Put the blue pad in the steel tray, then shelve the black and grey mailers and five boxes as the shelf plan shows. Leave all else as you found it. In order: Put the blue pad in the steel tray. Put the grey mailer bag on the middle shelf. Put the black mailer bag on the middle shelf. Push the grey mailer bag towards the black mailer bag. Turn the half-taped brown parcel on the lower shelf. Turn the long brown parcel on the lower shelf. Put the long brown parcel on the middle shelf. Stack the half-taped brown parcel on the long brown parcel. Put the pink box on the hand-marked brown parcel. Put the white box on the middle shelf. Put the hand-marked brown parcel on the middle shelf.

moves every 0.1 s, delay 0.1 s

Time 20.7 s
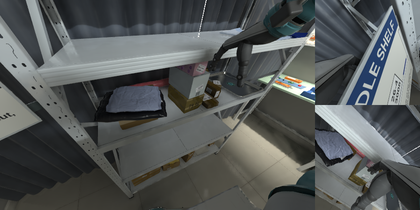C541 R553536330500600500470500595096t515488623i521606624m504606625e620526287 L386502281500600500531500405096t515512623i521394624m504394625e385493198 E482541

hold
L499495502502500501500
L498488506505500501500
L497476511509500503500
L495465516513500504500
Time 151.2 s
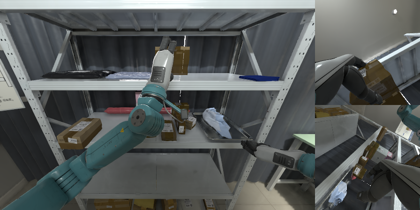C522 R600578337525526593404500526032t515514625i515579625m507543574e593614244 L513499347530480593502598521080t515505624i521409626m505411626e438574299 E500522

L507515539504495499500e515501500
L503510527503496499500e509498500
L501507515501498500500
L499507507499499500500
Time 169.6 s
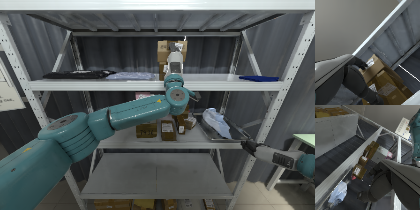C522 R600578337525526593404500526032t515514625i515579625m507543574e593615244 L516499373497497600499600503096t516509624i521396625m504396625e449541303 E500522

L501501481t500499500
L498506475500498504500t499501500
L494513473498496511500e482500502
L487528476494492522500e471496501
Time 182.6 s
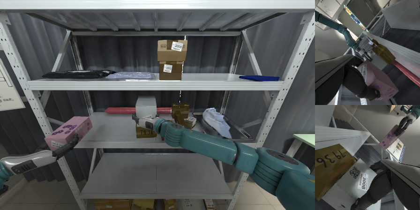C522 R486565376492500600400500492096t516487623i522610622m505608624e578566299 L409568334501492600400500501069t516494625i521411626m504410625e376589218 E500522

R500500495
hold
R500499499
hold
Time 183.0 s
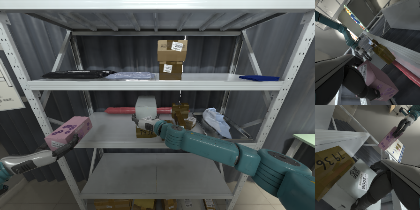C522 R486565374492500600400500492096t516487623i522610622m505608624e579567298 L409568334501492600400500501069t516494625i521411626m504410625e376589219 E500522

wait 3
R501499501
hold
R501499501
Rt499533505i499475506
hold
hold
R500500500t500518504i499488504m500493501
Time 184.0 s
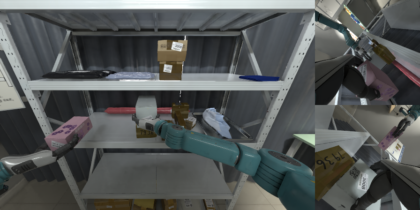C522 R486565375492500600400500492096t516486622i522610622m505608624e579567298 L409568334501492600400500501069t516494625i521411626m504410625e376589219 E500522

Rt500501500i500501500m500501500
Rt500501500i500501499m500501499
Rt500499500i500501499m500502499
Rt500499500i499501499m500502498
Rt500499500i499502499m500503498
Rt499493496i499508495m500508495
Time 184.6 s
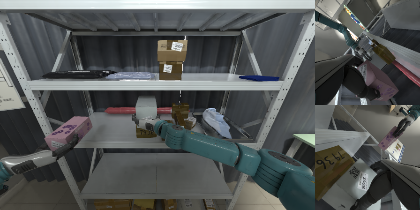C522 R486565375492500600400500492096t516483621i522613620m505610623e579567298 L409568334501492600400500501069t516494625i521411626m504410625e376589219 E500522

Rt499487491i499513489m499513491
Rt499483488i500514488m499513490
Rt498487489i500510491m499512490
Rt499493493m500508494
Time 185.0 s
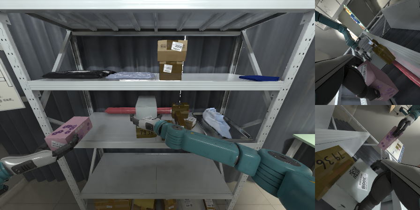C522 R486565375492500600400500492096t516471614i521625611m504622615e579567298 L409568334501492600400500501069t516494625i521411626m504410625e376589219 E500522

Rm500504497
R501501495i500500501
R501501487i500499501
R502501481500501501500
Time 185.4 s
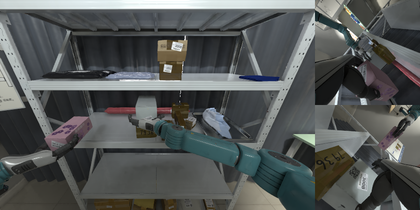C522 R486565374492500600400500492096t515464608i521630607m504630609e579567298 L409568334501492600400500501069t516494625i521411626m504410625e377589219 E500522

R502501478500501502500
R501502481501503505500
R499502488502505510500
R498502493503508515500e484537489
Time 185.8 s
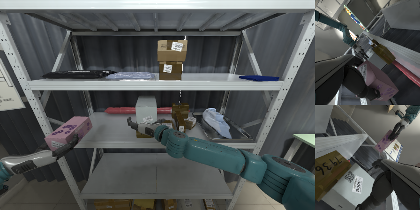C522 R487565366494500600400497494096t515464607i521629608m504629609e582572296 L409568334501492600400500501069t516494625i521411626m504410625e376589219 E500522

R498501496503511520500e475544485
R498500496504512525500e466549479
R498501497504513528500e460548475
R498501498504512529500
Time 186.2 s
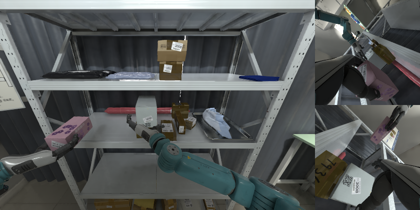C522 R487566364509496600405470507096t515464607i521629608m504629609e572589290 L409568334501492600400500501069t516494625i521411626m504410625e376589219 E500522

R498501499504510529500
R499501500504507529500e466519482 L500499500501500500500
R499500501504503529500
R500499502504498529500e486501498
